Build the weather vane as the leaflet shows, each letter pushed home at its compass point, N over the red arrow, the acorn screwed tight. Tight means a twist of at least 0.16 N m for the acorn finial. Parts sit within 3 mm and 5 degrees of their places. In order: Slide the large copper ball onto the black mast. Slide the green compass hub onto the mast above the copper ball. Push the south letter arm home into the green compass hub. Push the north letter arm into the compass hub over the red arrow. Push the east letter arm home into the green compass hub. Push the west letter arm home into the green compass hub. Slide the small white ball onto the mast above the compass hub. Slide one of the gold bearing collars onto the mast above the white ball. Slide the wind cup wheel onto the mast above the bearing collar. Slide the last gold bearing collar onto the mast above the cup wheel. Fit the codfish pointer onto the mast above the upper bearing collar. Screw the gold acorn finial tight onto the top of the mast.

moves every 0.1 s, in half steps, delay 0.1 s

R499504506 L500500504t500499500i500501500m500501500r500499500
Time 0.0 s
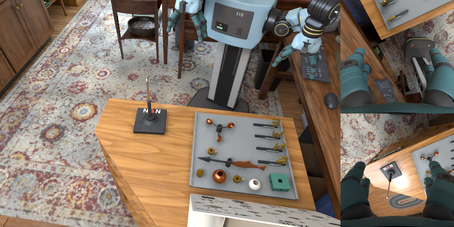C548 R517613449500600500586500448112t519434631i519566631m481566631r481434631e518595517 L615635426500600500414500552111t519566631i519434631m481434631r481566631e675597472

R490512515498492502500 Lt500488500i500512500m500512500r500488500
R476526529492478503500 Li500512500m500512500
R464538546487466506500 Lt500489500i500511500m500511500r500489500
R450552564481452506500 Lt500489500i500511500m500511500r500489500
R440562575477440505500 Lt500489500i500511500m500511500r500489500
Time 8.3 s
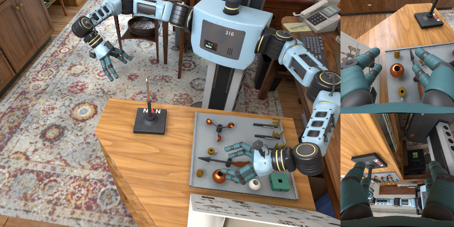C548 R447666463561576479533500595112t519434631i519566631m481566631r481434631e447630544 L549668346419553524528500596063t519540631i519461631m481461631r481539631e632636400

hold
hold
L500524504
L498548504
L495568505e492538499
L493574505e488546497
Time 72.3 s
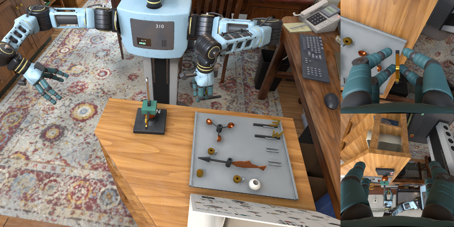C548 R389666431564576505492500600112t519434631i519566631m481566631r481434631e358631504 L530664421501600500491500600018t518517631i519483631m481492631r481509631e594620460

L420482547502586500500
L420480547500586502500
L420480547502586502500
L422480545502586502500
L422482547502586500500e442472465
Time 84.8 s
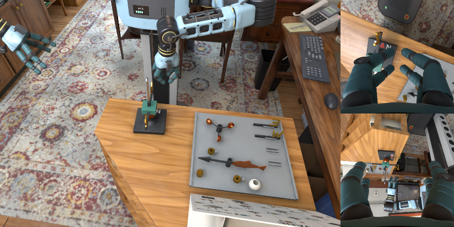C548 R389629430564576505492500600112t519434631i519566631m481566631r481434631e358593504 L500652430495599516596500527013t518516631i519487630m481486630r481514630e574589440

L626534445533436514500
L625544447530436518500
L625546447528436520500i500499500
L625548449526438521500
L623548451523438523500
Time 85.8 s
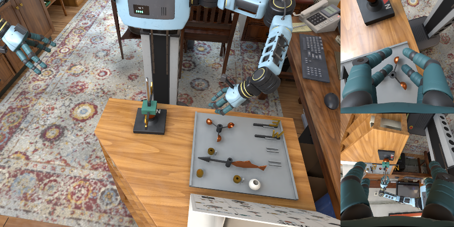C548 R389629430564576505492500600112t519434631i519566631m481566631r481434631e358593504 L549668408442578525539500592018t518517631i519483631m481484631r481517631e600603464

L597540464505450523500
L565528476502466516500
hold
hold
hold
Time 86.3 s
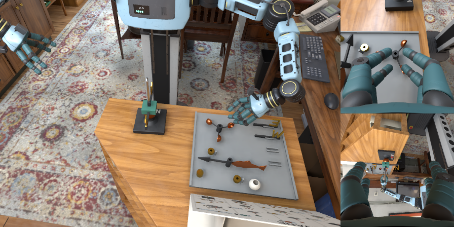C548 R389629430564577505492500600112t519434631i519566631m481566631r481434631e358593504 L564674401427568509513500599018t518517631i519483631m481484631r481517631e602607467

hold
hold
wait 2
L498502504
hold
hold
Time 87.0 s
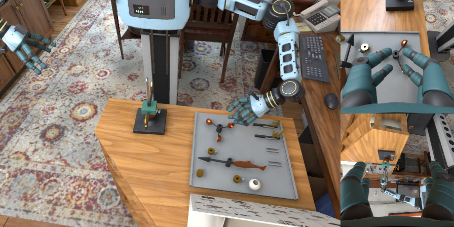C548 R389629430564576505492500600112t519434631i519566631m481566631r481434631e358593504 L564674402427568509513500599018t518517631i519483631m481484631r481517631e602607467

hold
hold
B499503500
B497513500
B494526500
B491539500
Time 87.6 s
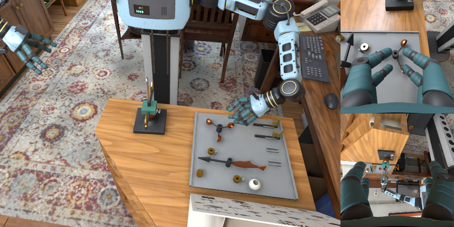C548 R390629431565576505492500600112t519434631i519566631m481566631r481434631e360593505 L565674402428569509513500599018t518517631i519483631m481484631r481517631e604607467

B489549500
B487557499
B486560499
B486559500
B487554500
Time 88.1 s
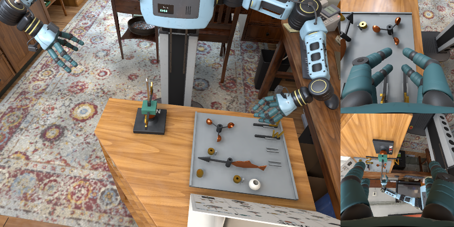C548 R418629433564577505492500600112t519434631i519566631m481566631r481434631e386593507 L592674404427568509513500599018t518517631i519483631m481484631r481517631e630607469

B489547500
B492537500
B495525500
B497511500
hold
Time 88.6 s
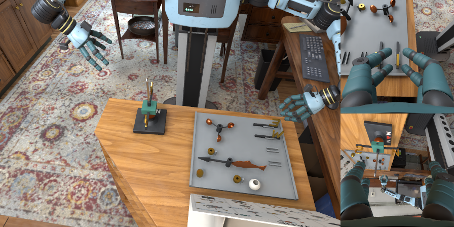C548 R442628435564577505492500600112t519434631i519566631m481566631r481434631e410593509 L616675406427568509513500599018t518517631i519483631m481484631r481517631e654607471

hold
hold
hold
hold
hold
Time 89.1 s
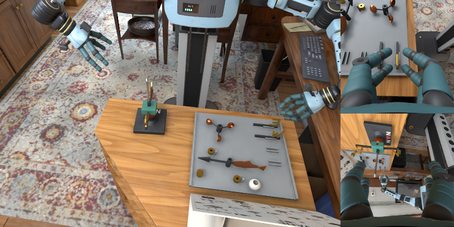C548 R441629436564576505492500600112t519434631i519566631m481566631r481434631e410593510 L615674406428568509513500599018t518517631i519483631m481484631r481517631e654607472

hold
hold
hold
hold
hold
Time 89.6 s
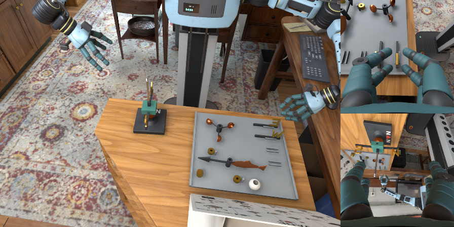C548 R441629436564576505492500600112t519434631i519566631m481566631r481434631e410593510 L616674407427568509513500599018t518517631i519483631m481484631r481517631e654607472

L496518501
L492536503
L487552504
L487556504
L489554505
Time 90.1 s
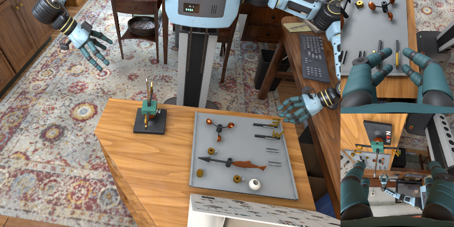C548 R441629436564576505492500600112t519434631i519566631m481566631r481434631e410593510 L615680407427568509513500599018t518517631i519483631m481484631r481517631e653609470

L490548503
L492540503
L494532503
L496520503
hold
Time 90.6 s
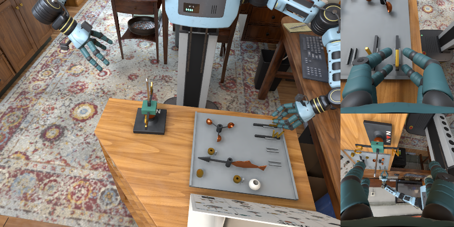C548 R442629436564576505492500600112t519434631i519566631m481566631r481434631e410593510 L613688407427568509513500599018t518517631i519483631m481484631r481517631e651612468

hold
hold
Lt500494500i500505500m500504500r500496500
hold
Lt500494499i500505500m500504500r500496500
Lt500494499i500505500m500504500r500496500
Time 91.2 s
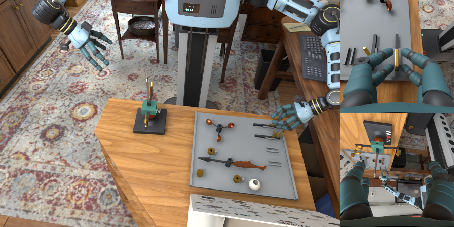C548 R441629436564576505492500600112t519434631i519566631m481566631r481434631e410593510 L612689407427568509513500599011t518513631i519486631m481486631r481514631e651612468

Lt500495500i500505500m500504500r500496500
Lt500496500i500505500m500504500r500496500
Lt500501500i500500499m500504500r500496500
Li500500499m500499500r500495500
Lt500489495i500516492m500513493r500487493
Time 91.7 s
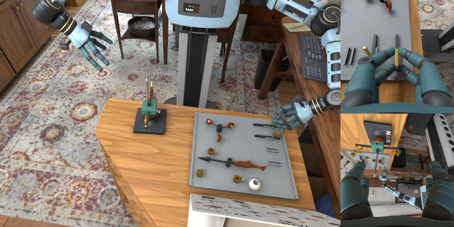C548 R442629436564576505492500600112t519434631i519566631m481566631r481434631e410593510 L613689407427568509513500599004t518509631i519489632m481490631r481510631e651612468

Lt500479489i500530482m500528483r500473483
Lt500473484i500538473m500537473r500465473
Lt500475484
hold
Li500537473
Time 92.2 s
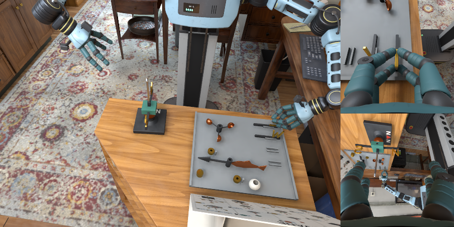C548 R442629436564576505492500600112t519434631i519566631m481566631r481434631e410593510 L612689407427568509513500599000t518506630i519491631m481491630r481507630e651612468

Lr500467475
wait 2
L496476501
L486454502
L451446504
L414454508500498500500
L384466508e502480498
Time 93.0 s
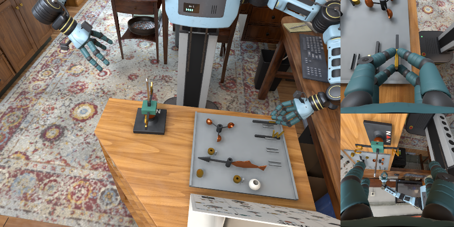C548 R442629436564576505492500600112t519434631i519566631m481566631r481434631e410593510 L606682407428569509513500599000t518506630i519491631m481491630r481507630e653609470

L370474508
L364480510500498500500
L364482510
L364482511500496502500
L364482511e471492458
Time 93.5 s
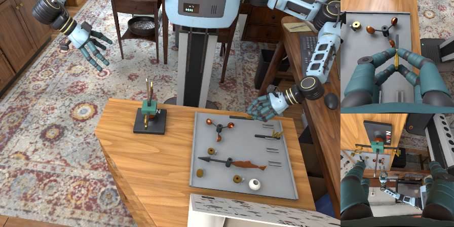C548 R441629436564576505492500600112t519434631i519566631m481566631r481434631e410593509 L582677408428569508511500599000t518506630i519491631m481492630r481507630e652608468

L362482509
L362482509500498500500t500476485i500538472m500535474
L362482509500498500500
L362482509500496500500
L364482510e433488439
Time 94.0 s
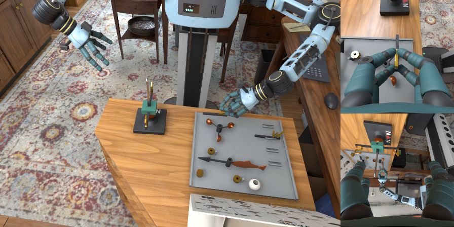C548 R441629436564576505492500600112t519434631i519566631m481566631r481434631e410593510 L554674410428569507510500600000t518506630i519491631m481492630r481507630e644607458

L364482510500496502500e425482438
L364482510
L364484510
L370484510
L384486510498498500500
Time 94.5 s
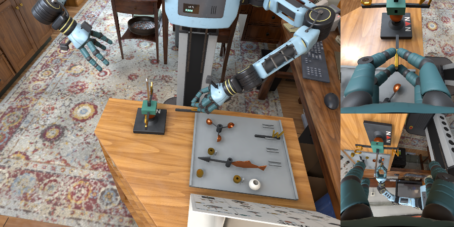C548 R441629436564576505492500600112t519434631i519566631m481566631r481434631e410593510 L526670411427569506508500600000t518506630i519491631m481492630r481507630e629604446

L421490506
hold
L486498502500498502500
hold
hold
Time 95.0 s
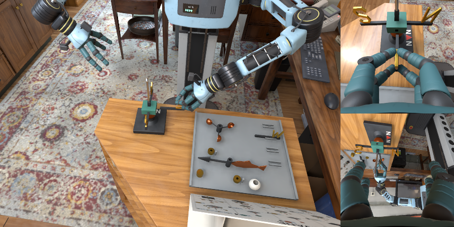C548 R441629436564576505492500600112t519434631i519566631m481566631r481434631e410593510 L513668412427569505507500600000t518506630i519491631m481492630r481507630e617602440

hold
L494502501498498500500
L488502503498498502500
L484502502498498502500e483488494
L484502502e481488494
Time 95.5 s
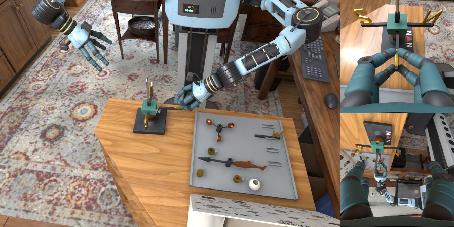C548 R441629436564576505492500600112t519434631i519566631m481566631r481434631e410593510 L511668412427568504506501600000t518506630i519491631m481492630r481507630e616602440

L484502502e481488494
L485502504e484494496
L490500503e488496497
Le496500500
hold
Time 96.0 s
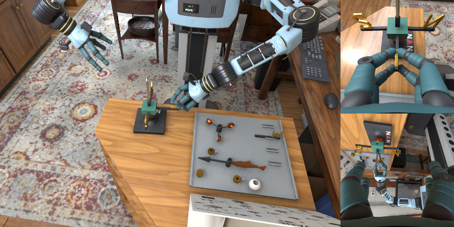C548 R441629436564576505492500600112t519434631i519566631m481566631r481434631e410593510 L508668412427568503506501600000t518506630i519491631m481492630r481507630e613601439

L502502502
hold
hold
hold
Li500538471m500535475r500467476
L504500502
hold
hold
L504502500
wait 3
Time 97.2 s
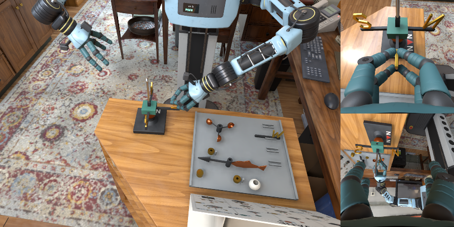C548 R441629436564576505492500600112t519434631i519566631m481566631r481434631e410593510 L508668412427568503506501600000t518507630i519491631m481492630r481507630e613601439

L494500503500500498500
L485500504499500496500
L481498504
L481500504
L486500502
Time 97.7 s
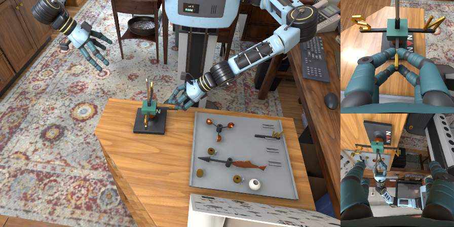C548 R441629436564576505492500600112t519434631i519566631m481566631r481434631e410593510 L506668413428569503506501600000t518507630i519491631m481492630r481507630e611600438

L490502503
L494502501
hold
hold
hold
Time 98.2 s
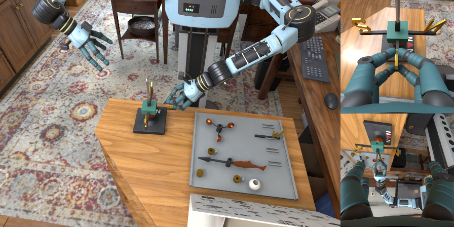C548 R441629436564576505492500600112t519434631i519566631m481566631r481434631e410593510 L504668413428569503506501600000t518507630i519491631m481491630r481507630e609600438

Lt500481490i500531480m500528483r500474484
Lt500493497i500512495m500510496r500491496
Lt500501500i500499500m500499500r500501500
Lt500503500i500497500m500497500r500503500
Lt500505500i500495500m500495500r500505500
Lt500511500i500491500m500490500r500510500
Lm500492500
Lt500506500i500495500m500495500
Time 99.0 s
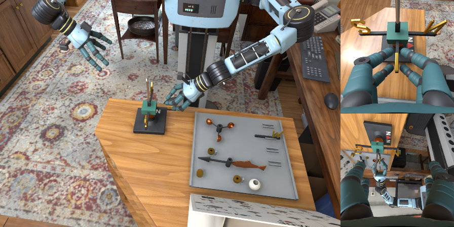C548 R441629436564576505492500600112t519434631i519566631m481566631r481434631e410593510 L504668413428569503506501600016t518516631i519484631m481484631r481515631e609600438

L504500502m500499500
hold
L504498502
L520484500
L538466501
L551454498
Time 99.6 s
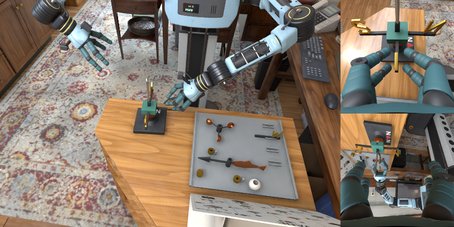C548 R441629436564576505492500600112t519434631i519566631m481566631r481434631e410593510 L505667413428569503506501600022t518519631i519481631m481481631r481519631e611599438

L552452500
L538466501
hold
hold
hold
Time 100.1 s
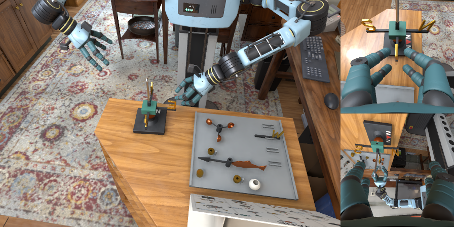C548 R441629436564576505492500600112t519434631i519566631m481566631r481434631e410593510 L513659412428569503506502600022t518519631i519481631m481481631r481519631e618596441

hold
hold
L527506495499524494500t500498500i500504499m500503499r500497499e502512500
L552510488497548488500t500492497i500514495m500513495r500487495
L575512481496570483500t500497500i500506499m500505499r500495499
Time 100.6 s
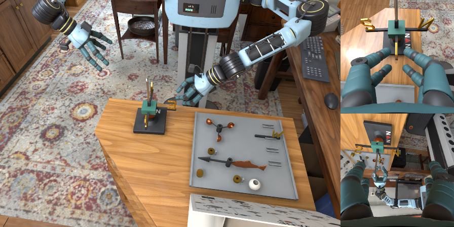C548 R441629436564576505492500600112t519434631i519566631m481566631r481434631e410593510 L515660412430571507511502599019t518518631i519482631m481482630r481518630e618596441

L583514482496578483500t500491497i500514495m500514495r500486495
L585514482494582483500t500500501i500500501m500500501r500500501
L585516482490582483500t500504502i500493503m500493503r500507503e452506484
L585516484488584482500e449496488
L585516484486582484500e447494485
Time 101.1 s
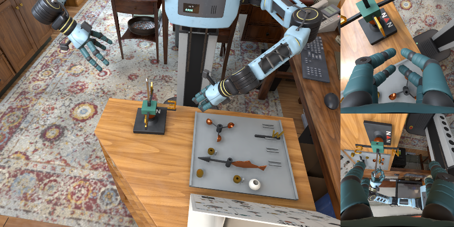C548 R441629436564576505492500600112t519434631i519566631m481566631r481434631e410593510 L531663408451579536561502579011t518515631i519488630m481488630r481512630e615602439

L585516484484582486500t500501500e453492488
L585516482484582486500i500498500
L587516482481584488500
L587516484481584490500
L587516484479584493500
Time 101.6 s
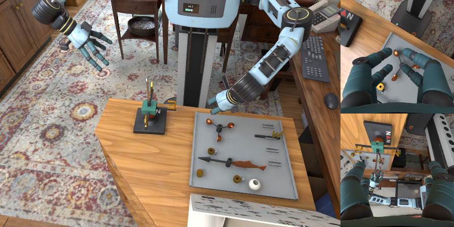C548 R441629436564576505492500600112t519434631i519566631m481566631r481434631e410593510 L549666405482587546594502533018t518517631i519483631m481483631r481517631e607601437

L586516486478584495500
L586516486478582499500e526480505
L587516484478582501500e535474508
L587516484479582504500
L588516487479582506500
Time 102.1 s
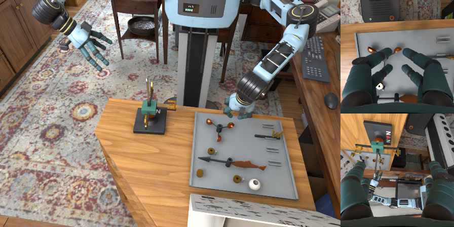C548 R441629436564576505492500600112t519434631i519566631m481566631r481434631e410593510 L568669401509594533595502470018t518517631i519483631m481483631r481517631e612598439

L588518487481582508500
L588516487483582510500
L588516487484582512500
L588516487486582512500e572494537
L588516487488582515500e573494543
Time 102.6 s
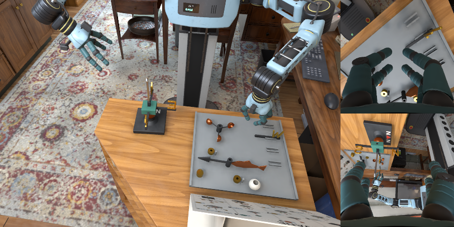C548 R441629436564576505492500600112t519434631i519566631m481566631r481434631e410593510 L584672398515598515567501426018t518517631i519483631m481483631r481517631e624597443

L588518487490582517500e569496545
L588518487492582519500
L588518487494582519500
L586516486496580520500
L580516486496574518500
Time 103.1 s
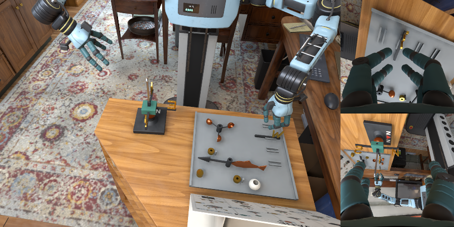C548 R441629436564576505492500600112t519434631i519566631m481566631r481434631e410593510 L604676394505600502510501401018t518517631i519483631m481483631r481517631e641598454

L558512489497552512500
hold
L512504499500510502500
hold
hold
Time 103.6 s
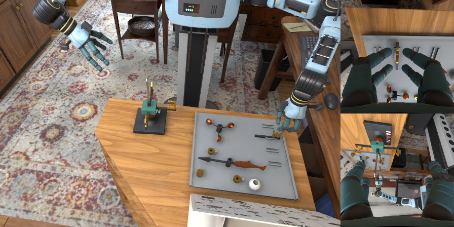C548 R441629436564576505492500600112t519434631i519566631m481566631r481434631e410593510 L611677392500600500488500401018t518517631i519483631m481483631r481517631e644599457

hold
L500518502
L500538504
L500554504
L500560504
L500556502
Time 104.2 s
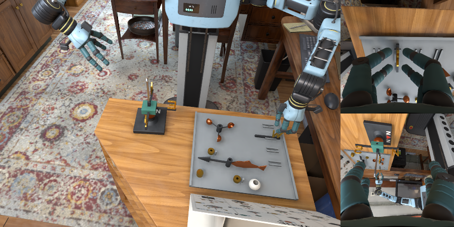C548 R441629436564576505492500600112t519434631i519566631m481566631r481434631e410593510 L611682392500600500487500401018t518517631i519483631m481483631r481517631e643601457

L500550502
L500540502e491508493
L500532502e493502495
L500522504500502502500
hold
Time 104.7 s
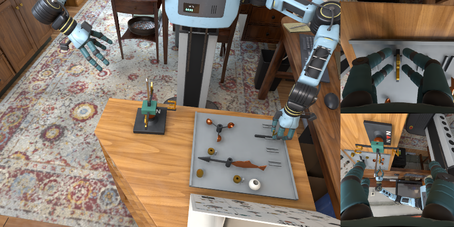C548 R441629436564576505492500600112t519434631i519566631m481566631r481434631e410593510 L611691392500600500488500401018t518517631i519483631m481483631r481517631e641604455

hold
hold
hold
Lm500510499r500490499
hold
Lm500510498r500490498
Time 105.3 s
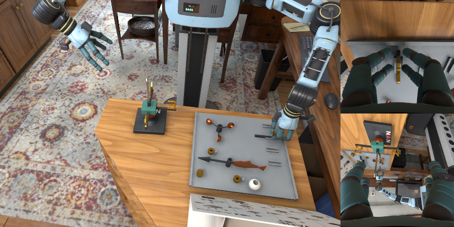C548 R441629436564576505492500600112t519434631i519566631m481566631r481434631e410593510 L611693393499600500487500401018t518517631i519483631m481487631r481513631e641605455

Lm500506498r500494498
Lm500509497r500490497
Lm500512495r500488496
Lm500513495r500488495
Lm500514493r500486493
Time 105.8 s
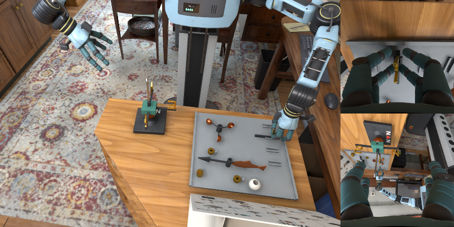C548 R441629436564576505492500600112t519434631i519566631m481566631r481434631e410593510 L611693393499600500487500401018t518517631i519483631m481492630r481509631e641605455

Lm500514493
hold
hold
L498474502500496500500
L489446505500488500500
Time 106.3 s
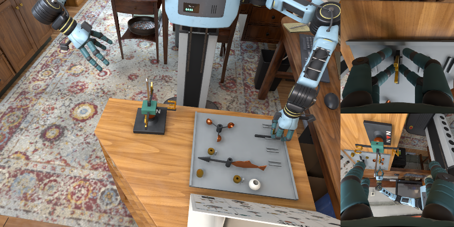C548 R441629436564576505492500600112t519434631i519566631m481566631r481434631e410593510 L610692393499600500487500401018t518517631i519483631m481492630r481509631e641604455

L467428510500466500500
L443426519500444500500
L425430523500428500500
L414434526500420500500e487470488
L410438525500416500500e480464483
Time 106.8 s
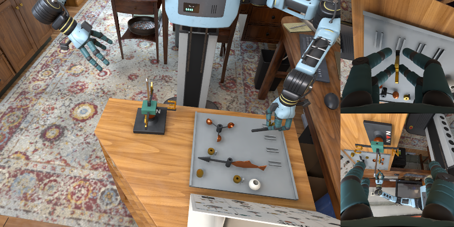C548 R441629436564576505492500600112t519434631i519566631m481566631r481434631e410593510 L601679395500600500518500402018t518517631i519483631m481492630r481509631e642600456

L410440525500414500500
L412440526502414500500
L412438526502414502500
L412440527500414502500
L412440527500414502500
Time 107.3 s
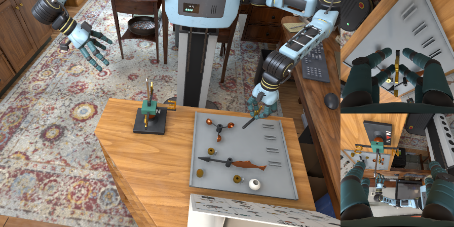C548 R441629436564576505492500600112t519434631i519566631m481566631r481434631e410593510 L583666400500600499571500429018t518517631i519483631m481492630r481509631e638594452

L412440527500412500500e455462474
L410440525500414502500
L412440526500414502500
L412440526500414502500
L412440527500414502500
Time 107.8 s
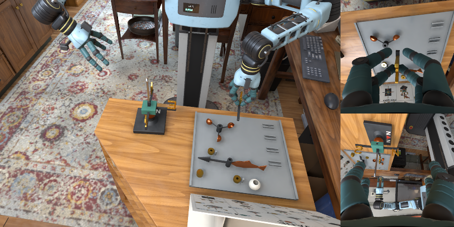C548 R441629436564576505492500600112t519434631i519566631m481566631r481434631e410593510 L564653405500600499598499482018t518517631i519483631m481492630r481509631e629588447

L412440527500414500500e434460480
L412440527500414502500e431456484
L412438526500414502500e429454487
L412438526500412502500e427456491
L414440526500414502500e422458494
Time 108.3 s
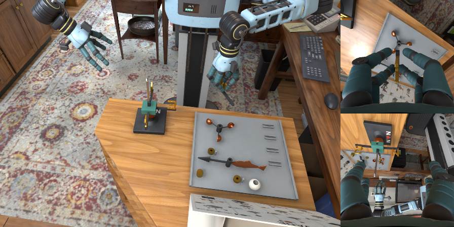C548 R441629436564576505492500600112t519434631i519566631m481566631r481434631e410593510 L546640410501600499591500541018t518517631i519483631m481492630r481509631e616580443

L414440526500414500500
L414440526500414500500
L412440527500414502500
L412440527498414502500
L414440528498414502500e411462517
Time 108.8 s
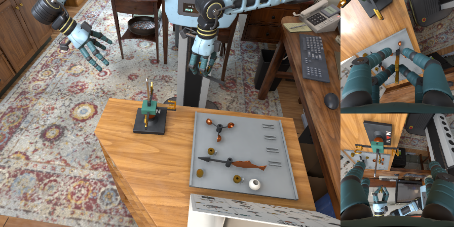C548 R441629436564576505492500600112t519434631i519566631m481566631r481434631e410593510 L528628415502600500551499586018t518517631i519483631m481492630r481509631e600572443

L414440526498414500500e408462525
L416442526500416500500e408468529
L422446525500422502500
L445462519500446502500
L472480511498470502500
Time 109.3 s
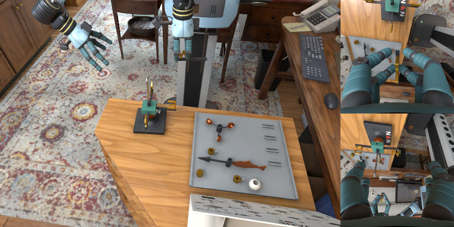C548 R441629436564576505492500600112t519434631i519566631m481566631r481434631e410593510 L510616419502600500495500600018t518517631i519483631m481492630r481509631e582566447

hold
hold
hold
hold
B503497496
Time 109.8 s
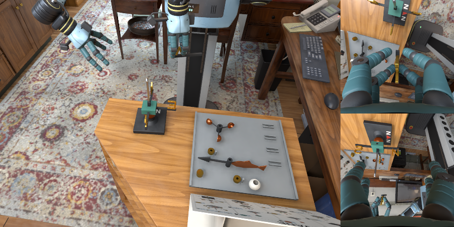C548 R441629436564576505492500600112t519434631i519566631m481566631r481434631e410593510 L508614420502600500486500599018t518517631i519483631m481492630r481509631e578565448

B511489485
B521477471
B530466459
B535461452
B536461451
